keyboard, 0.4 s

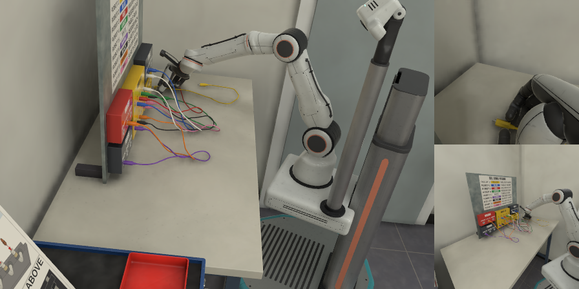R -163 920 1813, -50 87 1, 1 0 100, 8, tips 25 46 155, 25 88 156, 9 62 105, -14 57 94, -31 55 84. Base. Camera 918, 6 55 84, 99 -11 0

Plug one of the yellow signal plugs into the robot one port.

> f2 x7 thumb 1 5 0 index 1 -6 0
